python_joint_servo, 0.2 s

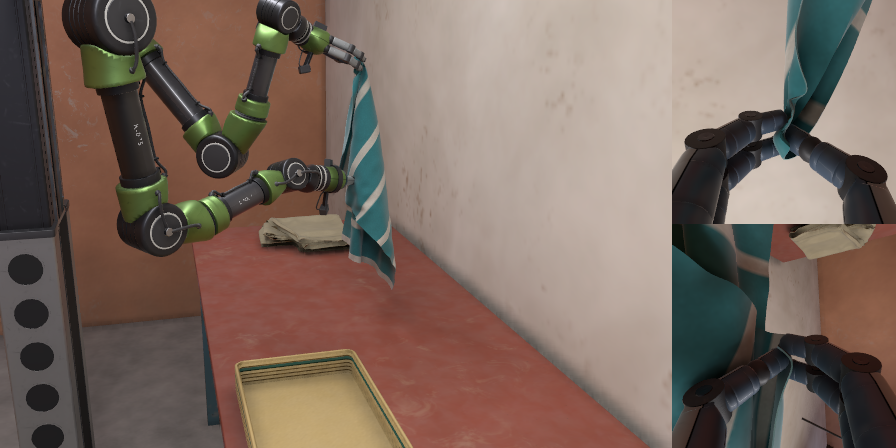R joints -32 2 101 -18 -25 -81, 572 153 1163, 41 88 -24, -91 42 0, 0, tips 0 -5 142, 12 6 145, -12 5 144. L joints -24 31 131 -60 -108 -83, 618 128 1451, 90 -4 -44, -3 99 -17, 0, tips 0 5 142, 12 -6 145, -12 -5 144. Torso joints 807. Base. Camera 156 -1488 1539, 23 93 -28, 97 -24 0
right.servo_j([-0.557, 0.034, 1.771, -0.320, -0.440, -1.413])
right.gripper.move(0.000)
right.move_thumb(0.000, -0.005, 0.142)
right.move_index(0.012, 0.006, 0.145)
right.move_middle(-0.012, 0.005, 0.144)
left.servo_j([-0.427, 0.548, 2.280, -1.045, -1.886, -1.443])
left.gripper.move(0.000)
left.move_thumb(0.000, 0.005, 0.142)
left.move_index(0.012, -0.006, 0.145)
left.move_middle(-0.012, -0.005, 0.144)
torso.move(0.807)
base.move(0.000, 0.000, 0.000)

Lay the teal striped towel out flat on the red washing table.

right.servo_j([-0.557, 0.033, 1.774, -0.320, -0.443, -1.420])
right.move_thumb(0.000, 0.011, 0.133)
right.move_index(0.012, -0.008, 0.139)
right.move_middle(-0.012, -0.007, 0.138)
left.servo_j([-0.425, 0.547, 2.280, -1.042, -1.885, -1.441])
left.move_thumb(0.000, -0.009, 0.134)
left.move_index(0.012, 0.006, 0.139)
left.move_middle(-0.012, 0.006, 0.139)
